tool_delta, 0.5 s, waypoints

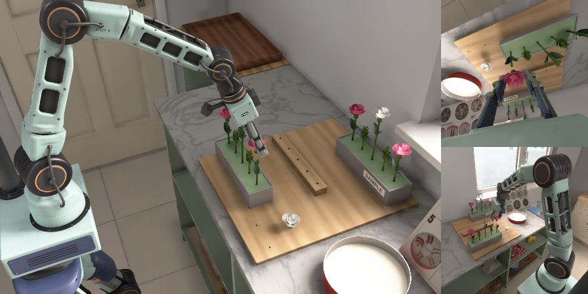R 53 817 994, 31 94 9, -29 0 96, 47. Base. Camera 1042, -4 64 77, 100 6 0

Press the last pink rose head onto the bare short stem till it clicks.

R505497518500500500490 B500500500
